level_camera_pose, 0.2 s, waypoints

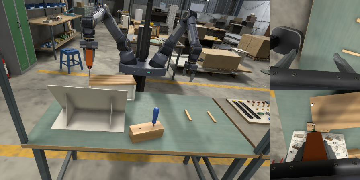R -263 363 985, 4 98 -20, 98 1 22, 42. L 476 480 1135, 0 100 0, 22 0 -97, 104. Base. Camera 682, 5 49 87, 99 -11 0
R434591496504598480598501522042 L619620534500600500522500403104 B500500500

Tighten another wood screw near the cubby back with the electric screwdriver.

R434594496504598479598500521032 L619620533500600500522500403104
